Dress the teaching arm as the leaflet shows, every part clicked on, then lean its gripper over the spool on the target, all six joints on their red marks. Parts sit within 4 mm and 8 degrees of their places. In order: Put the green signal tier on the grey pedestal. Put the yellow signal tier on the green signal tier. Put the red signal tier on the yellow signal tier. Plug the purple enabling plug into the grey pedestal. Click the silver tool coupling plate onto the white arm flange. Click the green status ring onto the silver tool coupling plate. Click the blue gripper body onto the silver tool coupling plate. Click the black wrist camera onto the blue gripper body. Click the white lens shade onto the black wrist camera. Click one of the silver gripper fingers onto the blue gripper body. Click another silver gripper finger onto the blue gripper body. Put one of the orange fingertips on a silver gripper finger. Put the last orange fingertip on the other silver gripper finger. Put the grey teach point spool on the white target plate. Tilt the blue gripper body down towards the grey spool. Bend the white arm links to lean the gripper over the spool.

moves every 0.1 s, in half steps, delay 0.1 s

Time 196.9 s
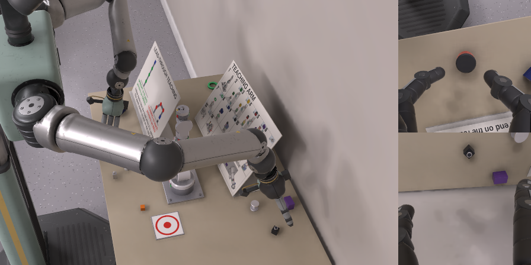C545 R569809485536593511473500596126t500425645i523572649m500574646r477574646e482715442 L422841598478598500499500600049t500534645i523397629m500467646r477402633e429733659

hold
hold
hold
hold
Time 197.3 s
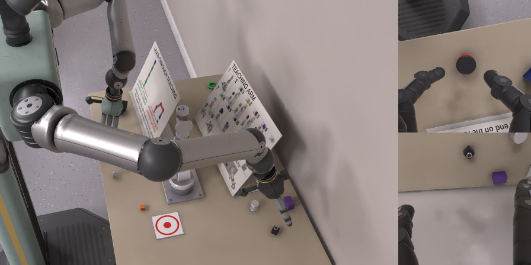C545 R569809485536593511473499596126t500425645i523572649m500574646r477574646e482715442 L422841598479598500499500600049t500534645i523397629m500467646r477402633e429733659

Rt500503500i500498497m500496500r500496500 L496514501
Rt500507500i500495497m500493500r500492500 L493532502
Rt500510500i500491498m500490500r500490500 L493538504501498498500
Rt500511500i500493498m500490500r500490500 L493536504
